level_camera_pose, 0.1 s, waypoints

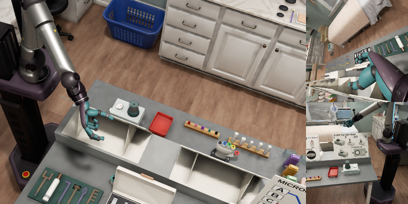R -68 1218 761, 93 28 -25, -37 57 -73, 74, tips 15 3 124, 24 91 125, 6 91 125, -10 40 66, -22 40 59. Base. Camera 2514, 8 80 59, 99 -10 0
R483805440593528475463557427074t500500500i500500500m500500500r500500500l500500500 B500500500

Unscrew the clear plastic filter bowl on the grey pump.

R488795451586494450477583449074m501500500
